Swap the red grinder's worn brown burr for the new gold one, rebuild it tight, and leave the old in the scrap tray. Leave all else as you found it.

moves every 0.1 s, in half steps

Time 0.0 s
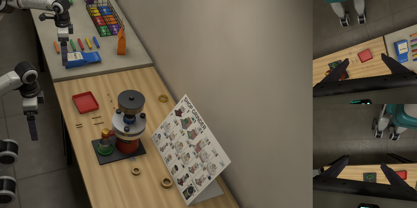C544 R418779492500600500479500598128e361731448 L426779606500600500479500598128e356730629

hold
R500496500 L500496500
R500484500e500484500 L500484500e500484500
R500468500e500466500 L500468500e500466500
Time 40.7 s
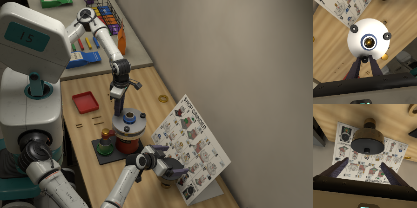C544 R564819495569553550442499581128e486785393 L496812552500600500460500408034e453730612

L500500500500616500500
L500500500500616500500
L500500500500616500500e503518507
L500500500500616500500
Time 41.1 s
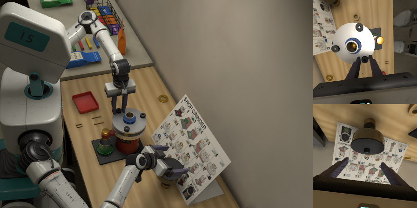C544 R564819495569553550442499581128e486785393 L496812552500600500404500473034e454734614

L500500500500616500500
L500500500501616502500e505514502
L500500500500614500500
L502500499500616500500
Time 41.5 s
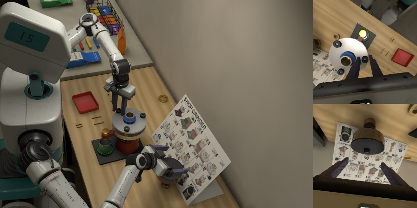C544 R564819495569553550442499581128e486785393 L496812552500600500418500557034e455738615

L500500500500614500500e504514503
L500500500500596500500
L500500500500574500466
L500500500500542500500
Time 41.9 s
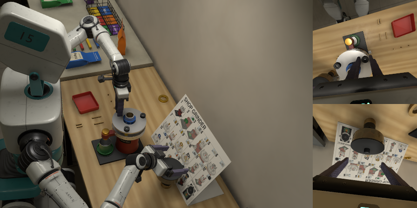C544 R564819495569553550442499581128e486785393 L496812552500600500477500597034e455741616

L500500500500514500500
hold
hold
hold
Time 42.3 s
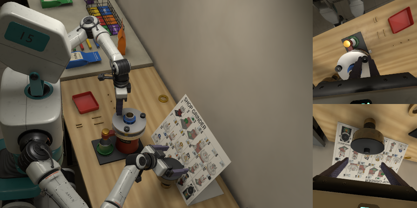C544 R564819495569553550442499581128e486785393 L496812552500600500483500599023e455742616

L499500498500492500500
L499500498500452500500
L499500498500406500500e497482495
L499500498500386500500
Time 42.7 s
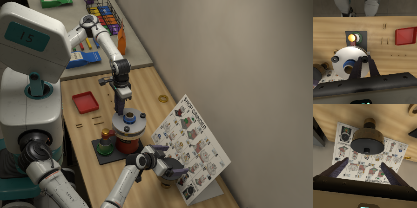C544 R564819495569553550442499581128e486785393 L496812552500600500440500580023e455740615

L499500498500384500500
L499500498500382500500e497482495
L499500498500382500500
L501500497500382500500
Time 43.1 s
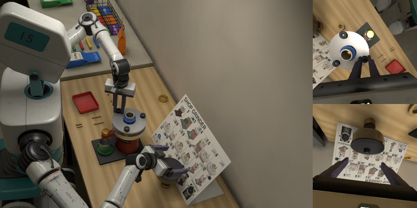C544 R564819495569553550442499581128e486785393 L496812552500600500400500504023e454736614

L501500497500384500500e495478494
L501500497500384500500
L501500497500382500500
L501500497499382498500e493476495
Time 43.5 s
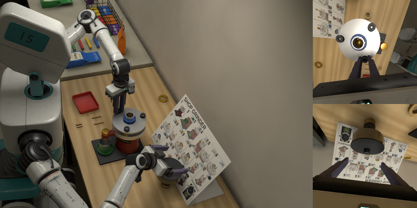C544 R563819495569553550442499581128e486785393 L495812552500600500434500425023e454732613

L502500499499384498500
L502500499500384500500
L502500499500384500500e494474487
L502500499500384500500
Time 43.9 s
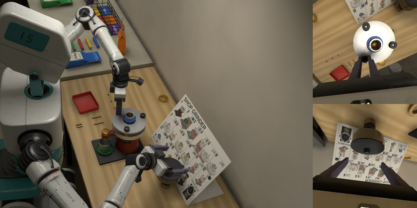C544 R563819495569553550442499581128e486785393 L495812552500600500516500401023e452727611

L502500499500384500500
L502500499502384499500
L502500499502382499500e494470483
L502500499500382500500
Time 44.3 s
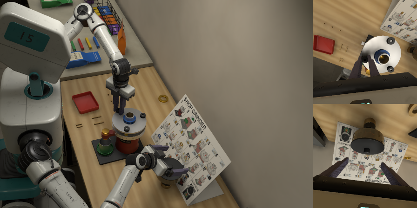C544 R564819495569553550442499581128e486785393 L495812552500600500587500451023e451721608

L502500499500384500500e491466478
L501500502500384500500
L500500500500392500500
L500496500500434500500
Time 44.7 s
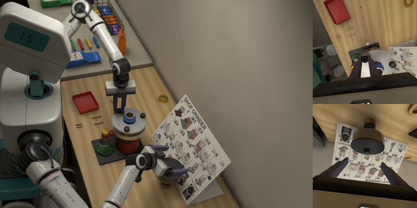C544 R564819495569553550442499581128e486785393 L496812552500600500597500524023e449715603

L500494500500478500500
L500496500
hold
hold
L498482501
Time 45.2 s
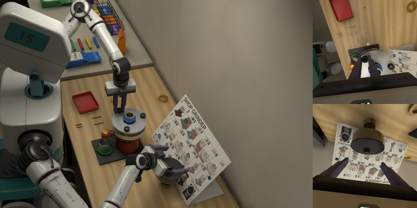C544 R564819495569553550442499581128e486785393 L496811552500600500594500533023e449714603

L499466503500506500500
L495464513500522500500
L490472529500542500500
L482488555500566500500
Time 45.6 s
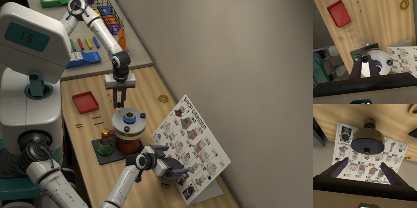C544 R564819495569553550442499581128e486785393 L494804555500600499599500517023e444714607

L476502574503584501500
L472522580503594501500
L473538577500598500500e460568568
L478556569500600500500e468574558
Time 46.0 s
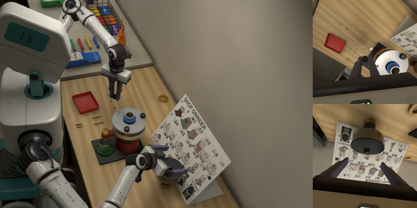C544 R563819495569553550442499581128e486785393 L490806570500600500591500458023e435726622

L483572557502600499500
L486582545502600499500
L488586535500600500500e489566528
L493590526500600500500
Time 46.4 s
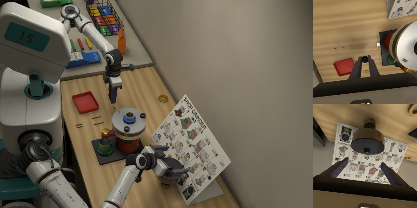C544 R564819495569553550442499581128e486785393 L485825582500600500528500404023e430741631

L495592518502600499500
L497592512501600497500e506552508
L497592508499600498500
L498588505500592500500
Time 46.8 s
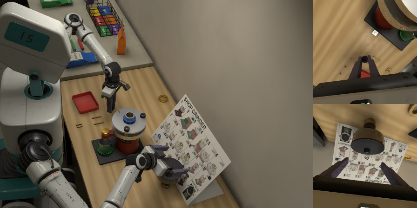C544 R563819495569553550442499581128e486785393 L484846586500600500453500412023e432752632

L499580503500578500500e513540500
L498560501500546500500e507538501
L500538500499514498517
L502516499
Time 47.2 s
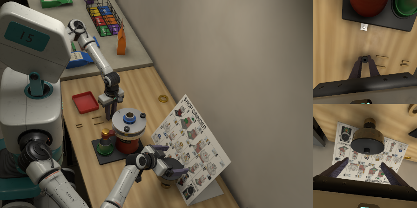C544 R564819495569553550442499581128e486784393 L484860586500600500424500435023e435759632

L500504500
hold
hold
L500500500
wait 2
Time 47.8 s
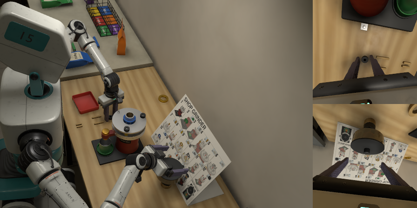C544 R564819495569553550442499581128e486785393 L484860586500600500425500434040e435759632

L500478500
L500454500500506500500
L501430497500534500500
L502412495501564502500
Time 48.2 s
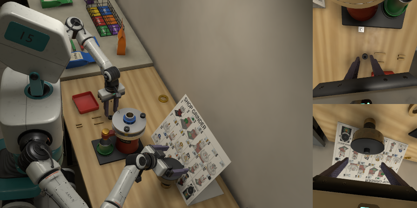C544 R564819495569553550442499581128e486785393 L484851586501600500418500443040e432756633

L504402489501580502500
L506400484500586500500e494460496
L508402476501588502500e508456489
L512404465501588502500e523460482
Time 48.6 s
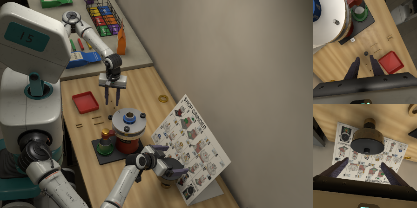C544 R563819495569553550442499581128e486785393 L486826581500600500401500512040e431748632

L518410454501588502500e533460477
L520418446500590500500e542462471
L524428435500590500500e551464464
L527438427501588502500e561468455
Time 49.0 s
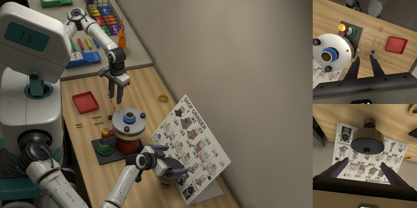C544 R564819495569553550442499581128e486785393 L491809568500600500431500572040e440739626

L531448418501586502500e566472448
L533458413498588501500e567478441
L533468408498588501500e567484436
L534478406500588500500e567492432
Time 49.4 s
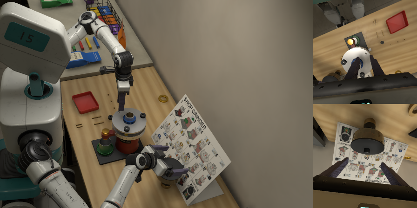C544 R564819495569553550442499581128e486785393 L498800548500600500491500600040e455734613

L535486403499588498500e564498427
L535494407497586499500e557504426
L531508421498576501500
L523520438499562498500
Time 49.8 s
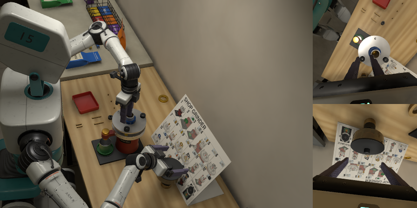C544 R564819495569553550442499581128e486785393 L505800529499600500550500587040e468735596

L515528462499546498500
L507528483499532498500
L502518495499518498500
hold
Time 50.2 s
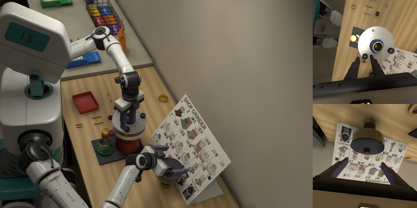C544 R564819495569553550442499581128e486785393 L506805525500600500567500574040e472739592

hold
hold
hold
L501516502500506500500
L501532502500514500500
